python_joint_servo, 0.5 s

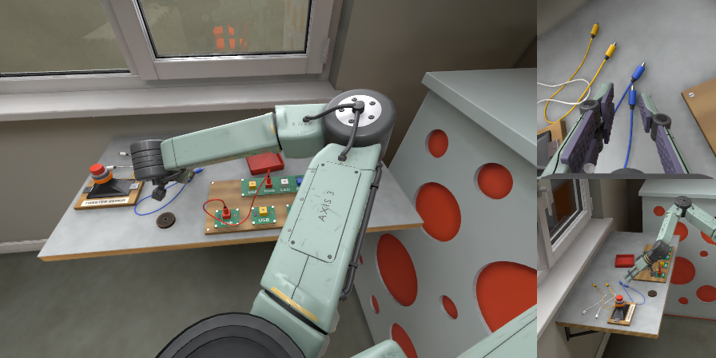R joints 57 110 -95 126 -121 72 -55, 771 9 63, 65 -14 -74, -57 -74 -36, 30. Torso joints 577. Camera 230 -31 527, 64 -27 -72, -39 -92 0
arm.servo_j([0.987, 1.913, -1.656, 2.205, -2.105, 1.253, -0.957])
arm.gripper.move(0.030)
torso.move(0.577)

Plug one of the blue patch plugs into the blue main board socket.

arm.servo_j([0.979, 1.901, -1.681, 2.207, -2.143, 1.253, -0.941])
